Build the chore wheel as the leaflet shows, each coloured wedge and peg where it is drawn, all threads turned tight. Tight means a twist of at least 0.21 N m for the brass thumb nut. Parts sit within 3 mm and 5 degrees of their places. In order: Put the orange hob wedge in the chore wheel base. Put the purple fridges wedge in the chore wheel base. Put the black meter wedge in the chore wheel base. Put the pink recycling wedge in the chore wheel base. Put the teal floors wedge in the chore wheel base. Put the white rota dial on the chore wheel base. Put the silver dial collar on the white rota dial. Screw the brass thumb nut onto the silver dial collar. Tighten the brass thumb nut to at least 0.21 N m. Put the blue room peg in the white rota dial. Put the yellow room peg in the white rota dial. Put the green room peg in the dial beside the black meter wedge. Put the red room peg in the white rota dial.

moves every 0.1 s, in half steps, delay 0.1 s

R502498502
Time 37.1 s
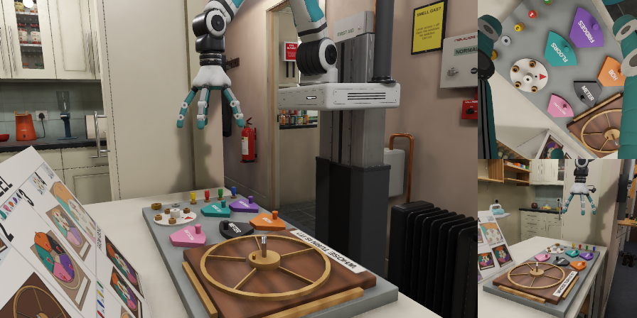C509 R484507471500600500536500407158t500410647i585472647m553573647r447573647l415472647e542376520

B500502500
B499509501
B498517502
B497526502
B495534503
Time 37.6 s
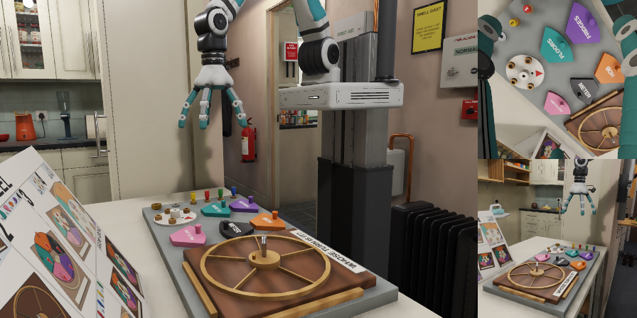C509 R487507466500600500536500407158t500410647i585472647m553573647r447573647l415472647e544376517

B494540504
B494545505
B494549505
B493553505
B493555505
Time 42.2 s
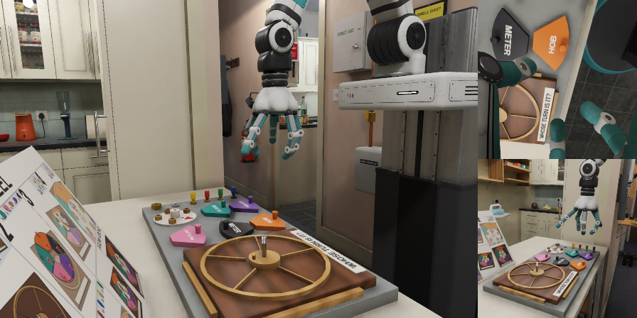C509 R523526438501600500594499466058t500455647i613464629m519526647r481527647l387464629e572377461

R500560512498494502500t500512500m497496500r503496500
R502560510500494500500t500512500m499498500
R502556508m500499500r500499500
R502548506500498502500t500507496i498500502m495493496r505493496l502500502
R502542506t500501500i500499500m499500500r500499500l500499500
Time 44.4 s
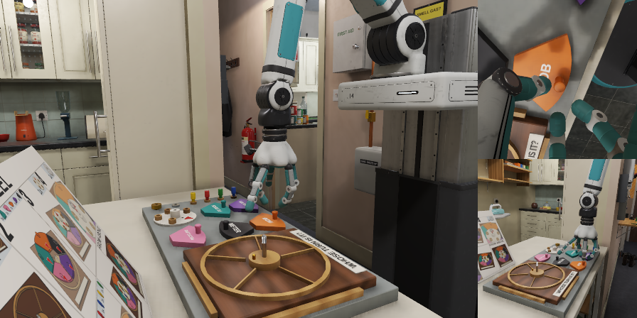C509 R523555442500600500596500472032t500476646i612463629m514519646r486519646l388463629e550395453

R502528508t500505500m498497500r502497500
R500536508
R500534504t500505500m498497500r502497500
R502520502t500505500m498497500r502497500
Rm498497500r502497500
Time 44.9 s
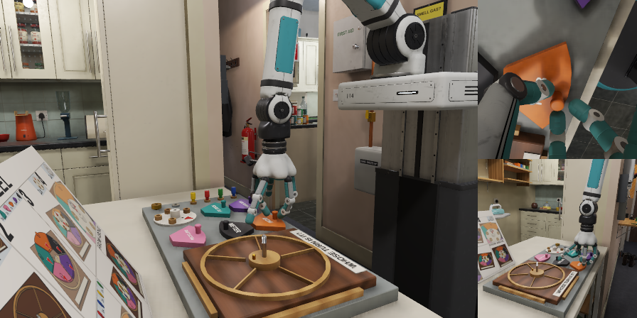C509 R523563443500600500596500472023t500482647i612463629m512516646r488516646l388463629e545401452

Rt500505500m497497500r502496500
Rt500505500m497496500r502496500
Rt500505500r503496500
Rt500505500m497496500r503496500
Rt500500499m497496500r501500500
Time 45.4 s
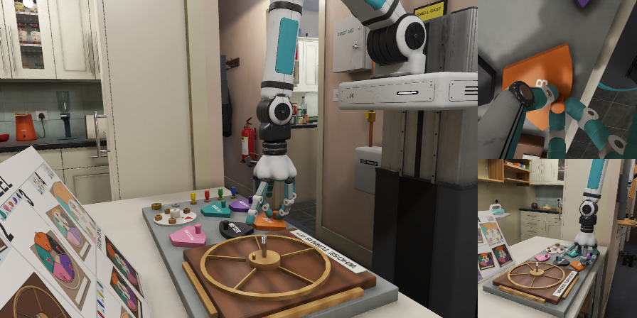C509 R523563443500600500596500472012t500489647i612463629m509512647r491512647l388463629e545401452

Rt500503498m498498498r502498498
Rt500508495i497501503m496495496r505494496l503501503
Rt500512493i495502505m495493494r506491494l505502505
R500496502t500509495i494502505m496494496r505493496l506502505
R500480502i494502505l506502505
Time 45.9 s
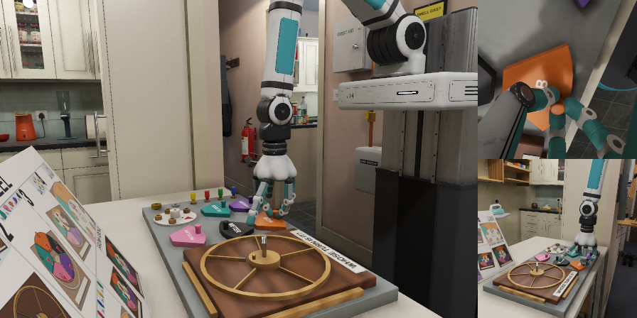C509 R523563443500600500596500472008t500490646i610465632m507510646r492511646l390464632e545401452

R500460500500504500500i494502505l506502505
R494436488500520500500t500509495i494502505r505493495l506502505
R486422472500538500500i494502504l506502504
R478428454498562500500i494502504m495494496r505492495l506502504
R472444440498580500500t500511494i493502504m494493495r506491495l507502504
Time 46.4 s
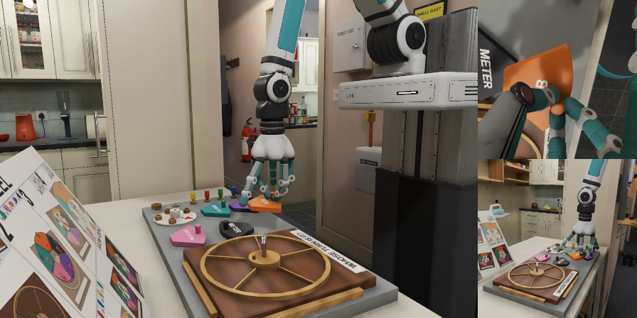C509 R521549438499600500588501452008t500490646i601467639m508510646r492511646l399467639e553392453

R468460434500586498500t500512493i493502504m494492494r506491494l507502504
R468472432500588498500i494502504l506502504
R470482434500590500500i494502503l505502503
R470486436498590500500l504501502
R468490436498588500500i498500501l501500500
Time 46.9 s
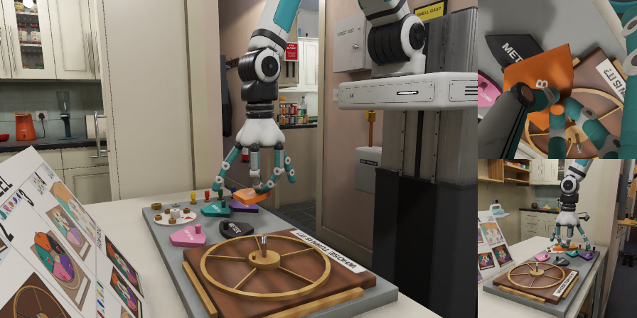C509 R512540419500600501524501403008t500491646i592470644m507510646r492511646l408470644e558390448

R468494436500588500500i498501501l501500500
R468496436500588500500l501501500
R468498436498588500500
R470502436498590500500
R470504436498590502500
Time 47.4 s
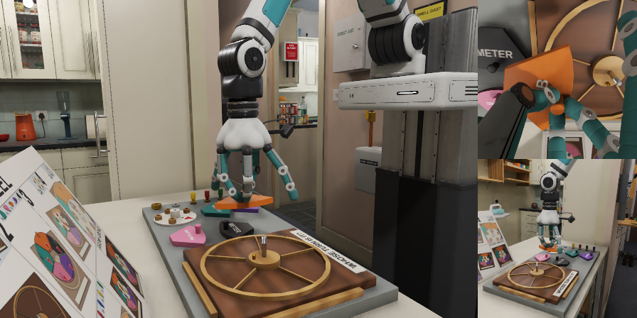C509 R503539401500600500443500418008t500491646i589471645m507510646r492511646l410471645e556397440

R470506434498588502500
R468510436498588500500
R468518436500588500500
R470526438500586500500
R474538446498576500500
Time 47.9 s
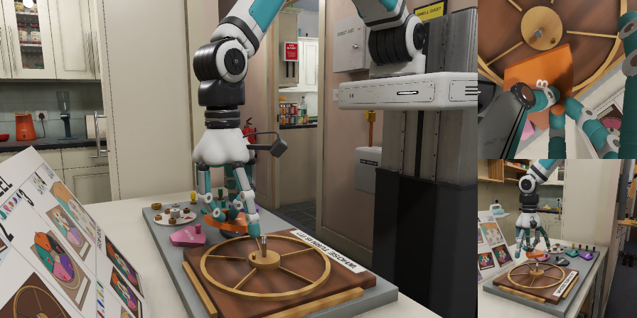C509 R494544382500600501401500489008t500491646i589471645m507510646r492511646l410471645e552409430

R480544458498560502500
R488542476498536502500
R496534490498516502500
R500518500498506500500
hold
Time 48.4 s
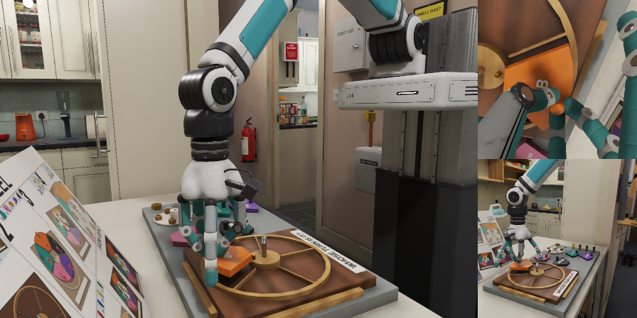C509 R491555373500600500404500528008t500491646i589471645m507510646r492511646l410471645e548423424

hold
Rm494493495r506490493l501500500
R500498502
R504502500
R506508500
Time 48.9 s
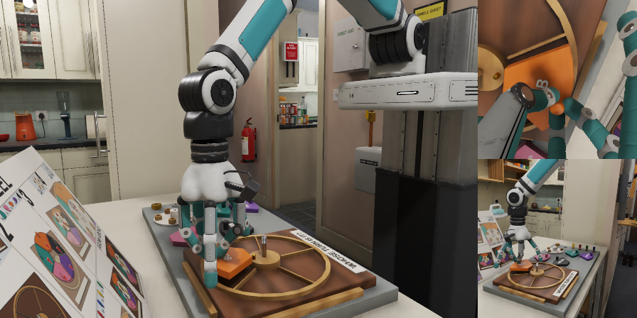C509 R490555373500600500404500528008t500491646i589471645m507510646r492510646l411472645e548424424

R506512502
R502512502
R500514502
R502514502
R502508502
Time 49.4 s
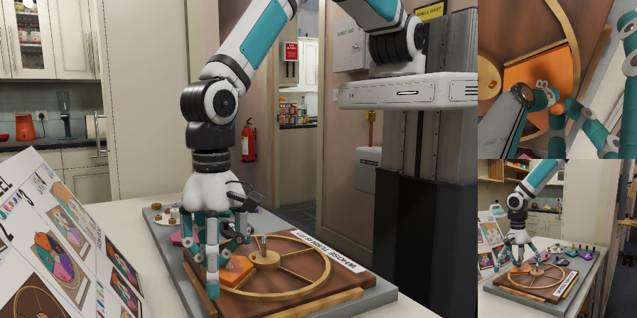C509 R491559373500600500404500528007t500491646i589471645m507510646r492510646l411472645e547426423

hold
R502500504
hold
Rt500508495m495495496r505493495
Rt500503499m498498499r502497499
R502498504t500499500m500501500r499500500
Rr499500500
Rt500499499m501501499r499501499
hold
Rt500496500i503499499m502502500r498503500l497499499
Rt500490500i510497495m504506500r496506500l490497495
Rt500487501i513495492m505507501r496506501l487496493
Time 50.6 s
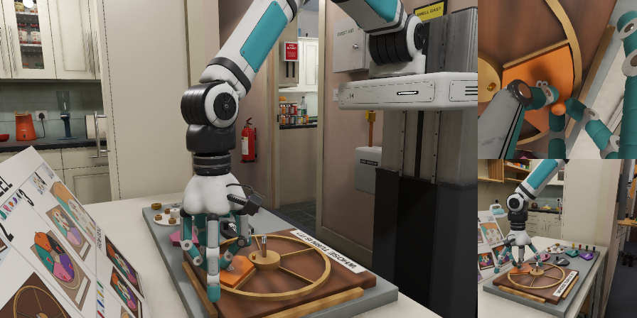C509 R491560373500600500404500528013t500488646i590471645m509512646r490512645l411471645e547427423

Rt500487501i512496492m504505501l487495492
Rt500495501i511496492m501502501r499502501l488496492
R500494502t500496500i511496491m501502500r499502500l490496492
R500480502i509497493m501501500l491497493
R502464508t500501500i506498495r499502500
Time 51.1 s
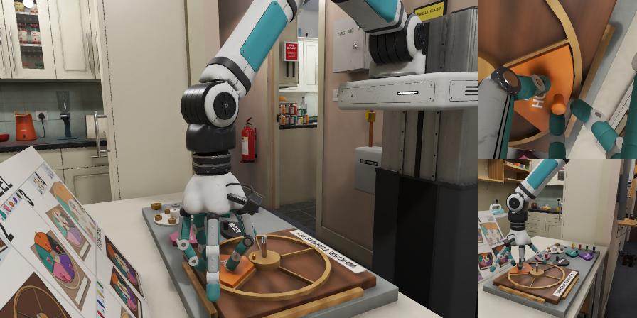C509 R491559373500600500404500528031t500475647i607465635m513518646r487518646l393465634e547427423

R508454534
R512452568l499500499
R518460600500502500500
R521474620500504500500
R523484630502504500500l498499498
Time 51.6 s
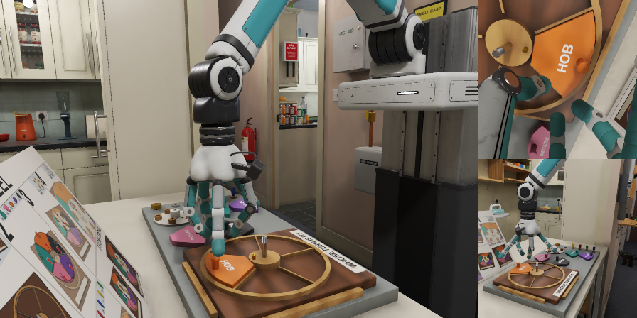C509 R493549386500600499404500528032t500476647i613463629m514519646r486520646l388464630e549412431

R523490632502504500500
R523494630
R523496630500504500500l499500499
R523498630
R523500630502504498500
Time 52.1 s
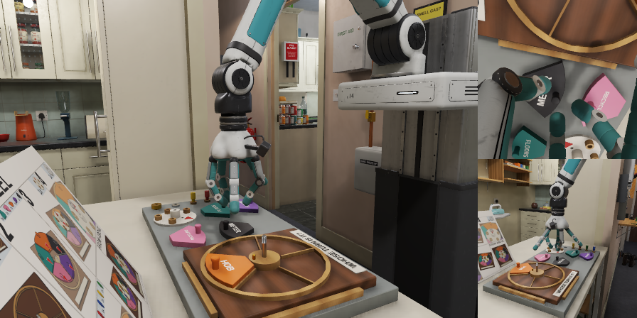C509 R499546422499600499405500532032t500476647i613463629m514519646r486520646l387463629e550398448

R523504630502504498500
R521506630502504500500
R523512626
R521516620502504500500
R518524602
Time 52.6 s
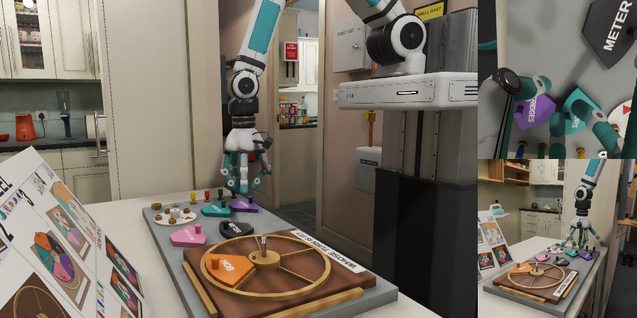C509 R506548457500600499406500535032t500476647i613463629m514519646r486520646l387463629e548393466

R514530580
R510532550
R506528526500502500500
R502516510
hold
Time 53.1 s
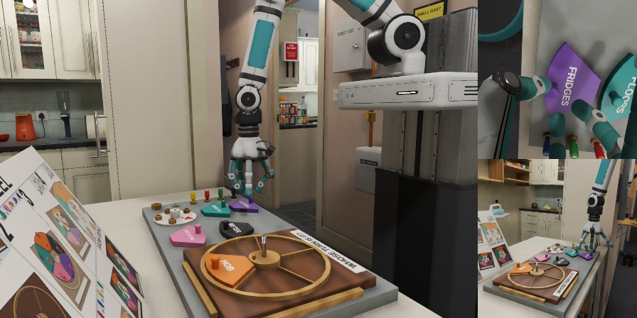C509 R509556476500600499407500536032t500476647i613463629m514519646r486520646l387463629e543397477

hold
hold
hold
R504512506t500502500m499499500r501499500
R506526510t500505500m497497500r502497500
